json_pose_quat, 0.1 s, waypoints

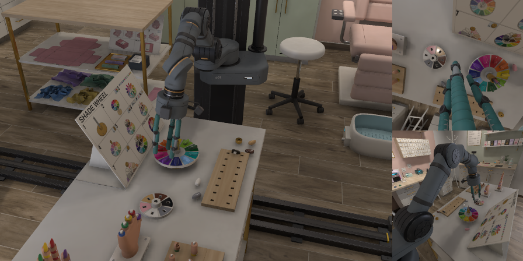R 667 -227 147, 14 -15 -98, -72 -70 1, 51. Base. Camera 1769 -139 985, -82 1 -57, 1 100 1
{"arm": {"position": [0.667, -0.227, 0.147], "rotation": [0.043, 0.917, -0.387, 0.092], "gripper": 0.051}, "base": [0.000, 0.000, 0.000]}

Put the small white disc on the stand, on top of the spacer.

{"arm": {"position": [0.733, -0.244, 0.111], "rotation": [0.085, 0.954, -0.253, 0.138]}}
